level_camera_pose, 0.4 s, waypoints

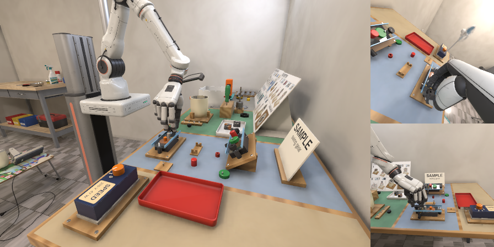R -57 269 702, 0 100 0, -38 0 -93, 20, tips 22 45 176, 34 86 178, 9 88 178, -14 57 94, -30 56 84. Base. Camera 340, -1 34 94, 100 3 0
R486567426500600500462500407020t500500500i500500500m500500500r500500500l500500500 B500500500

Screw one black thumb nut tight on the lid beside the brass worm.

R485568426500600500470500404016t499498500i500492500m500494500
